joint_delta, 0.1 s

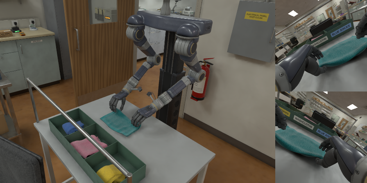R joints 7 -37 -19 102 -47 -5 48, 350 -74 38, 42 20 -89, 91 0 42, 37, tips 15 21 124, 21 73 125, 4 73 125, -12 73 121, -27 75 109. L joints 3 -37 -9 103 42 -5 -37, 351 111 38, 42 -21 -88, -90 1 -43, 36, tips 15 -21 125, 21 -72 125, 4 -73 125, -13 -73 121, -28 -75 109. Torso joints 677. Base. Camera 1071 847 794, -62 -63 -46, -73 69 4

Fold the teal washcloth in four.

R490496501513504489499506t500497500i500503500m500503500r500503500l500503500 L511493498516494488500505t500503500i500498500m500498500r500498500l500498500 B500500500
